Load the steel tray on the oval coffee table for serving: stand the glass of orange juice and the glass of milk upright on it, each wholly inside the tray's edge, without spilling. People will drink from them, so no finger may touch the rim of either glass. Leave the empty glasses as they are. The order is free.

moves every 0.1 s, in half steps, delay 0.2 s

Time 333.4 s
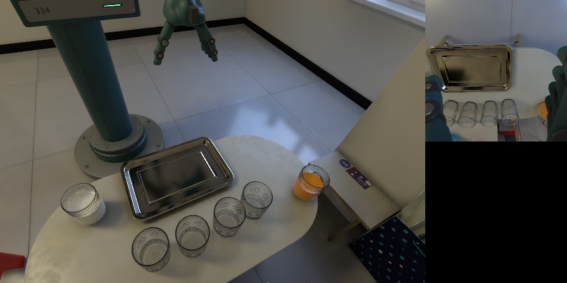C548 R484570391500600500589500545126t500424645i535574647m512574647r488574647l465574647

hold
Ri500503499l500503499
Ri500511495l500511495
Ri500517491l500517491
Ri500521487l500521487
Ri500517489l500517489
Ri500511492l500511492
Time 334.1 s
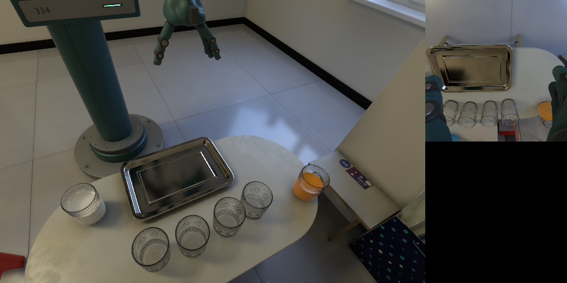C548 R484570391500600500589500545126t500424645i535586641m512574647r488574647l465586641

Ri500507494l500507494
hold
hold
R494504495498500499500t500502500m500499500r500499500
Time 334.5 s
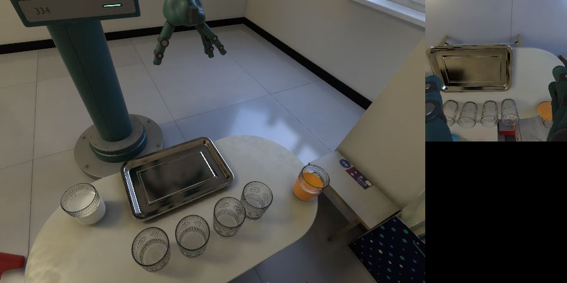C548 R484570391500600500589500545126t500424644i535600631m512574647r488574647l465600631

R486508489498500496500t500506502i500499501m500496501r500496501l500499501
R467518478496502492500t500501500i500501500m500499500r500499500l500501500
R447530464493504490500t500503501i500500501m500497501r500497501l500500501
R430540453489506487500t500499499i500501500m500501499r500501499l500501500
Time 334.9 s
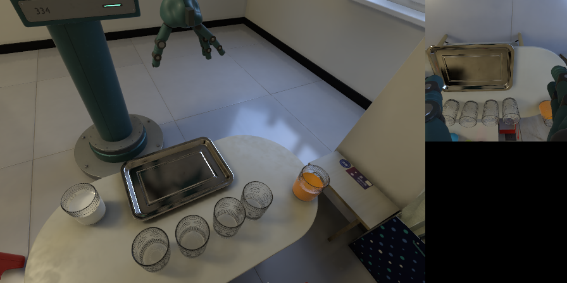C548 R482571390502600499590498545126t500427645i535602630m512572647r488572647l465602630

R421546449486506485500
R416548446483508485500
R416548446482508487500
R417548444482508487500
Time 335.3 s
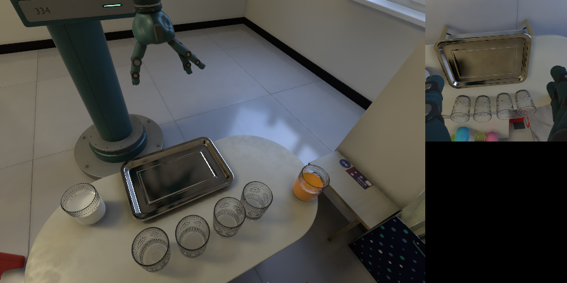C548 R468580380512599491591493541126t500427645i535602629m512572647r488572647l465602629

R417548444481508489500
R419548445480510490500
R419550445480510493500
R420552444479510495500
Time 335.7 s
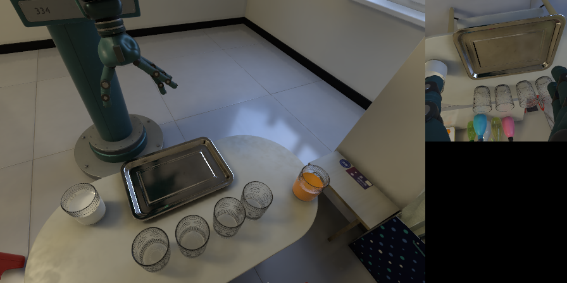C548 R451590368519595477593490536126t500426644i535603629m512572646r488572646l465603629

R423552443476510495500
R424554444475510497500
R427556441476510499500
R432558440477508501500
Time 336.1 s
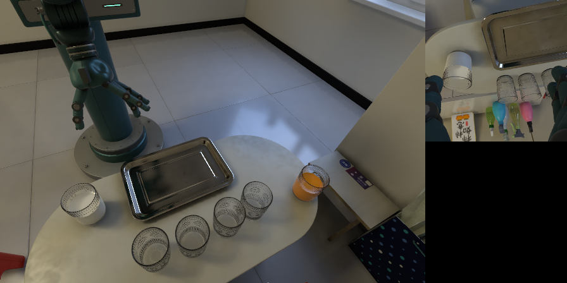C548 R434601355521590462595491531126t500426644i535603629m512572646r488572646l465603629

R437560441477506501500
R450560446479504502500
R467554453482502504500
R482542464488500503500
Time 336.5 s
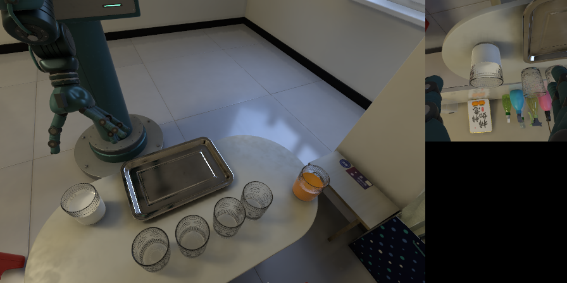C548 R420613343518582447596496527126t500426644i535603629m512572646r488572646l465603629

R494528478492498501500
R498514489
R501506496497500500500
hold
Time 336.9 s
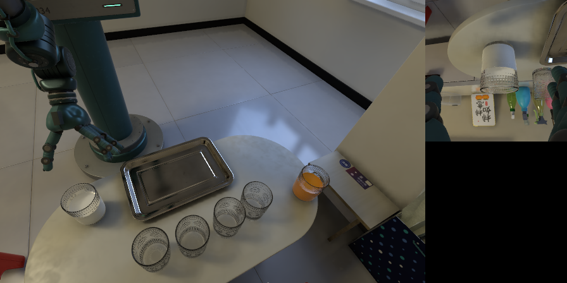C548 R417621336517578440596500528126t500426644i535603629m512572646r488572646l465603629

hold
hold
R503504492498500499500t500502500m500497500r500497500
R509512482496500499500t500506500m500494500r500494500
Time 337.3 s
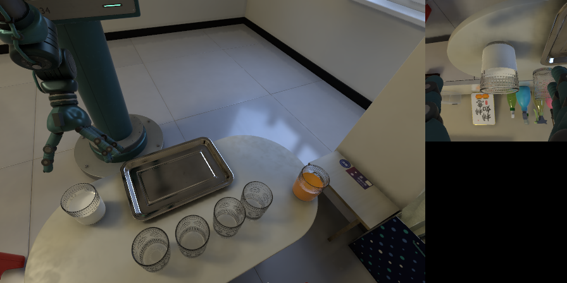C548 R417621336517578439596500527126t500426644i535603629m512572646r488572646l465603629

R515526466491498498500t500509500m500491500r500491500
R521536451488498496500t500511500m500490500r500490500
R523538438486498495500t500510500m500489500r500489500
R525536432486498495500t500508500m500489500r500489500
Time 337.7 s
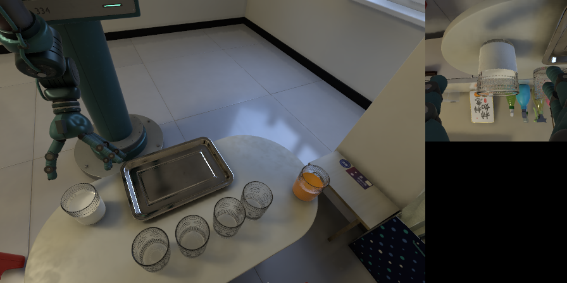C548 R419625330518575436596500528114t500432645i535603629m512564647r488564647l465603629

R522528437490500497500t500506499m500489500r500489500
R518520449t500506499m500489500r500489500
R512512467t500507499m500489500r500489500
R505506479t500508500m500488500r500488500
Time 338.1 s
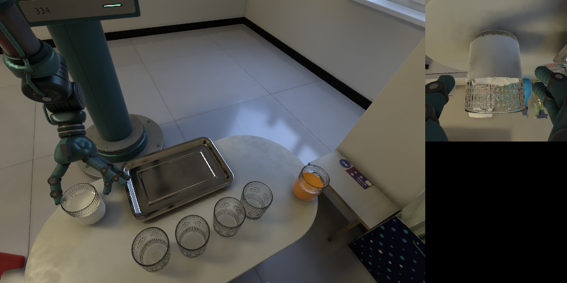C548 R424631317521569430596500529092t500441645i535603629m512551646r488551646l465603629

R503502490t500509500m500488500r500488500
Rt500510500m500495500r500495500
R500500500t500511500m500501500r500501500
Rt500499500m500499500r500499500
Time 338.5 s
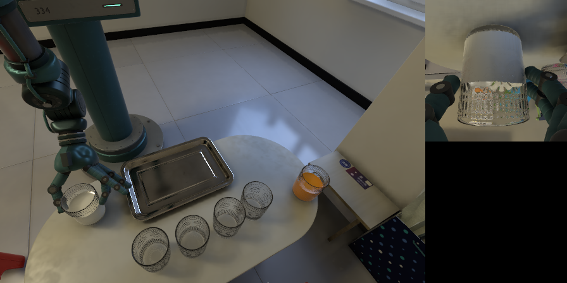C548 R425633313521569430596500529073t500448645i535603629m512539647r488539647l465603629

Rt500508500i500497502m500490499r500490499l500497502
Rt500518499i500494505m500481497r500481497l500494505
Rt500527496i500494505m500476495r500476495l500494505
Rt500527496i500494505m500479495l500494505
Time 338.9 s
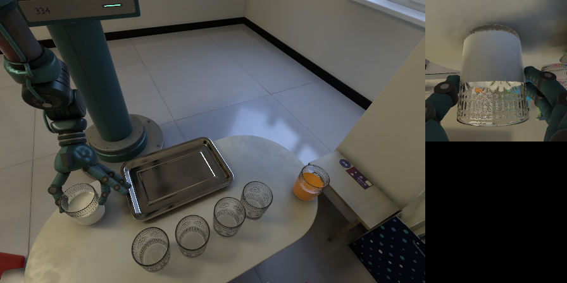C548 R425633313521569430596500528069t500450645i535601631m512538647r488538647l465601631

Rt500530496i500494505m500477495r500476495l500494505
R500494500i500493505l500493505
R500486500i500493504l500493504
R503470502500498500500i500493504l500493504
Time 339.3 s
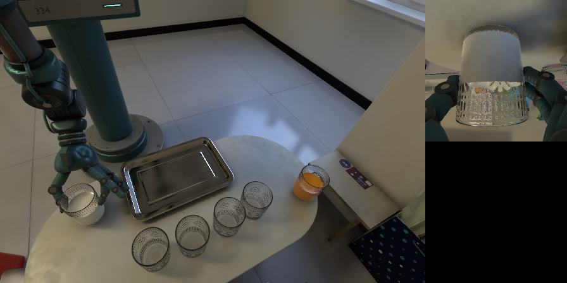C548 R425633313521569430596500528067t500451644i535594636m512536646r488537646l465594636

R508452506i500493504l500493504
R525440516500494500500i500493504l500493504
R551444532500488500500i500493504l500493504
R570458547500482500500
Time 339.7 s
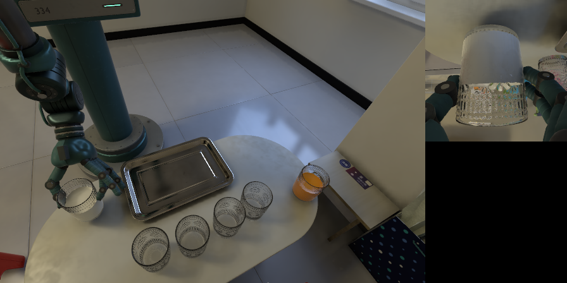C548 R427626314522569431596500530067t500451644i535585642m512536646r488537646l465585642

R582480553500480500500
R588494555498478499500
R591498559500476500500
R586502556500478500500
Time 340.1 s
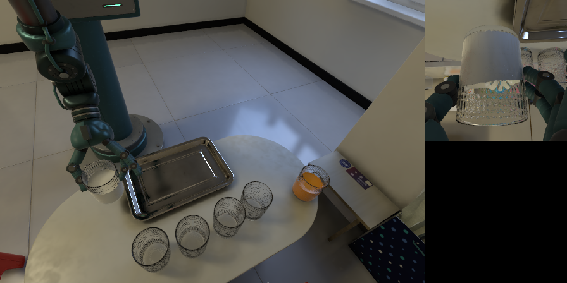C548 R442619324530569434591500541067t500451644i535580645m512536646r488537646l465580645

R579506551500480500500
R562518541500484500500
R543528529500488500500
R527530517
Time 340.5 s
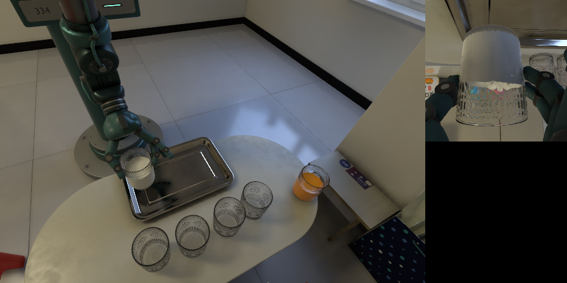C548 R459620335540569439584500555067t500451644i535579645m512536646r488537646l465579645

R513524509498496499500
R505514504
R497504500500500500500
hold
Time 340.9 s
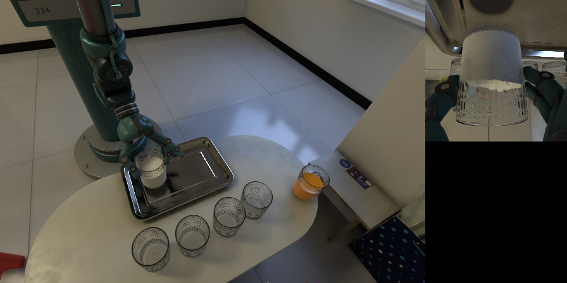C548 R464626338543569441581500558067t500451644i535579645m512536646r488537646l465579645

hold
hold
hold
hold
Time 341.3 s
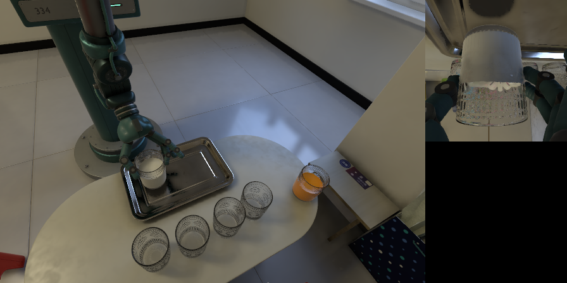C548 R464626338543569441581500558067t500451644i535579645m512536646r488537646l465579645

hold
hold
R500510500
R500520500
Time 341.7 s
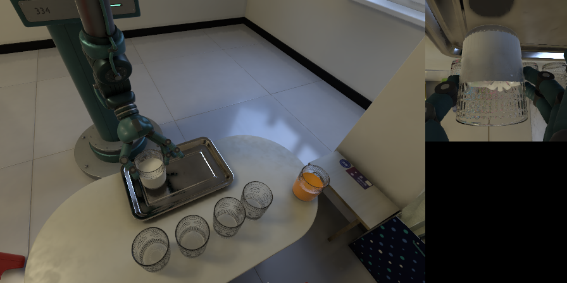C548 R464626338542569441581500558067t500451644i535579645m512536646r488537646l465579645

R500524500
R500518500
R499512502
R499508502
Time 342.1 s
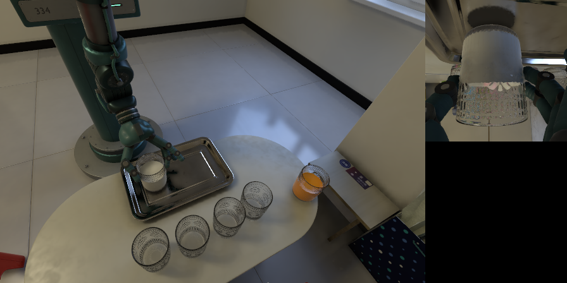C548 R464631338542569441581500558067t500451644i535579645m512536646r488537646l465579645

R500504500
hold
hold
R499502502t500515499m500488498r500488498
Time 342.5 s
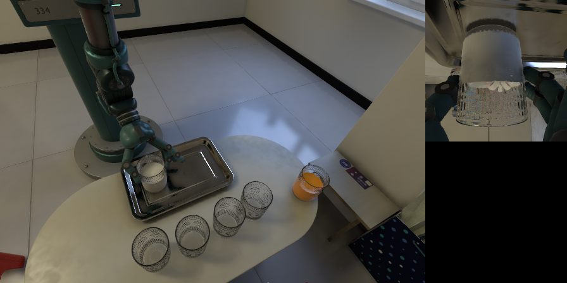C548 R464632338543569441581500558067t500451644i535579645m512536646r488537646l465579645

R499504502t500501500m500499500r500499500
Rt500499500m500501500r500501500
hold
Rt500499500m500501500r500501500
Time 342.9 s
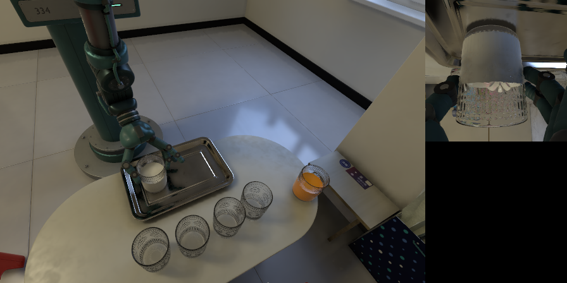C548 R464632338543568441581500558070t500450644i535579645m512537646r488538646l465579645

Rm500501500
Rt500495500i500502499m500505500r500505500l500502499
Rt500491500i500512493m500512500r500512500l500512493
Rt500489500i500514492m500515500r500515500l500514492
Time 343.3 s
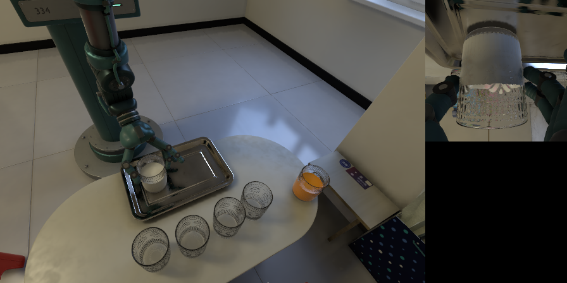C548 R464633338542569441581500558072t500449644i535579645m512539646r488540647l465579645

Rt500488500i500513491m500515500r500514500l500513491
R498492503t500489500i500511492m500513500r500513500l500511492
R494482508t500489500i500510492m500512500r500512500l500510492
R488460516502500501500t500488500m500512500r500512500
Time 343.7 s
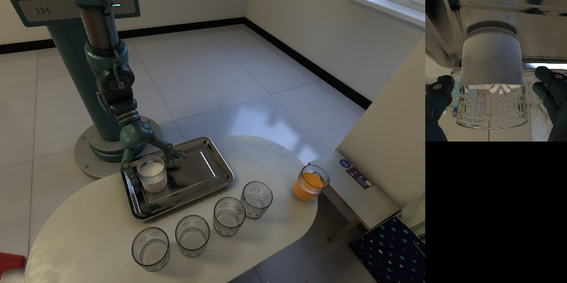C548 R464632338542569441581500558098t500438645i535593637m512555647r488555647l465593637

R480438527503500502500t500493501m500512500r500511500
R477418535505500504500i500502498l500502498
R478408541506498505500t500496500
R504412538503494502500
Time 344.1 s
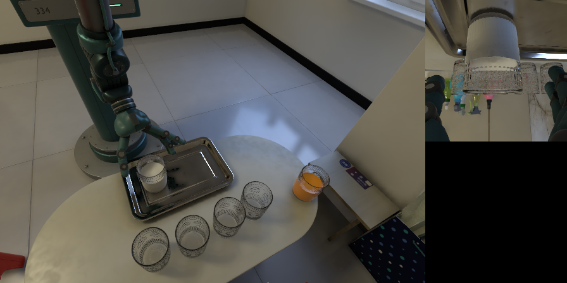C548 R461623343542570442581500558125t500428645i535602630m512570647r488570647l465602630

R543432529498488499500t500498499
R581458518495484496500t500500499
R600482506494482495500
R609496501496482495500
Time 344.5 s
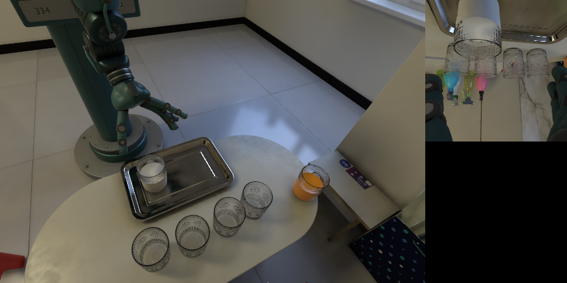C548 R465606350544571445578500563126t500425645i535602629m512572647r488572647l465602629

R610500499497482498500
R610498499498484499500
R610498499498486499500
R610500499501486498500
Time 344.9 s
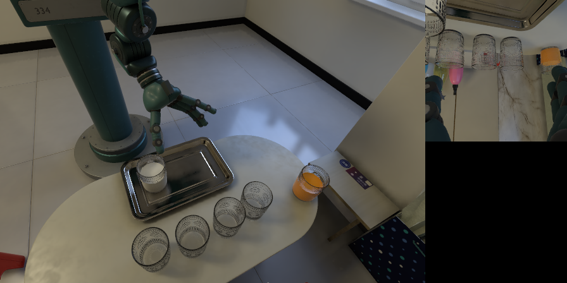C548 R488605350553568449569501573126t500425644i535602629m512572647r488572647l465602629

R610500499501486498500
R610498499500488500500
R609498501500488500500
R610500499500488500500
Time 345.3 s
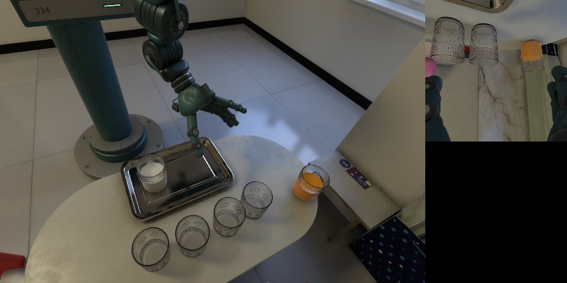C548 R511605350558568455561500579126t500425644i535602629m512572647r488572647l465602629

R610500499498490499500
R610502499498490499500
R608502498501490498500
R601518495501492498500
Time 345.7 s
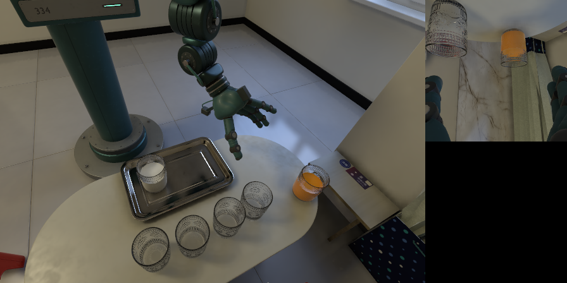C548 R534605350561567459555501583126t500425644i535602629m512572647r488572647l465602629

R589542494500494500500
R566560491500496500500
R540564490t500501500
R519554491
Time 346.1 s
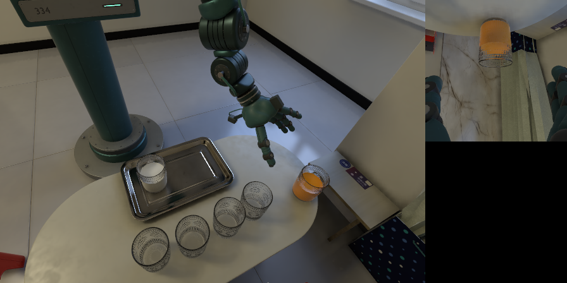C548 R555611349564568463550500586126t500425644i535602629m512572647r488572647l465602629

R511536496
R504520498
R501508498
hold
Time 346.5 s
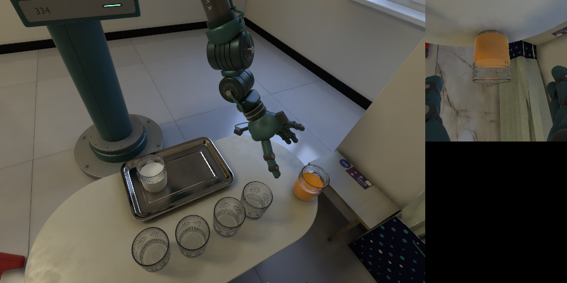C548 R559620348564567463550500587126t500426644i535602629m512572647r488572647l465602629

hold
R500500500
R506506495t500504500m500496500r500497500
R516514489t500508500m500493500r500493500
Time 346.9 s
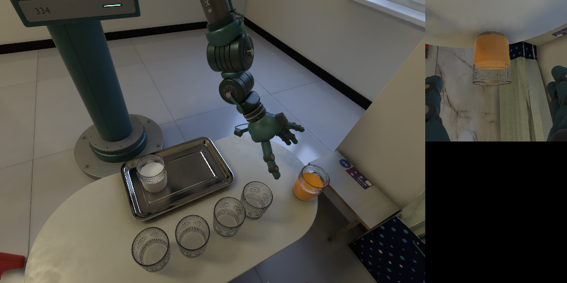C548 R559621347564567463550500587126t500426644i535602629m512572647r488572647l465602629

R529524477t500511500m500490500r500491500
R545534466498500499500t500511500m500490500r500490500
R555540459t500509500m500490500r500490500
R560538459t500507500m500490500r500490500
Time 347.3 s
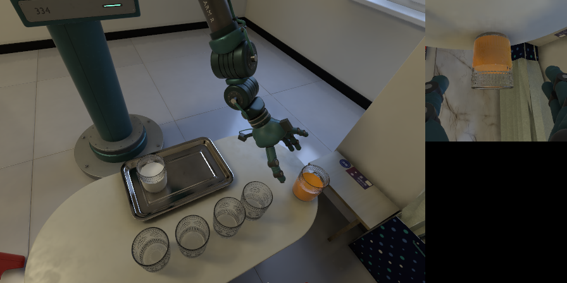C548 R564625344564567463550500587111t500434645i535602629m512563647r488564647l465602629

R554526463t500506500m500489500r500490500
R544518470t500506500m500489500r500490500
R533510479t500507499m500489499r500490499
R519506487t500508499m500489499r500490499
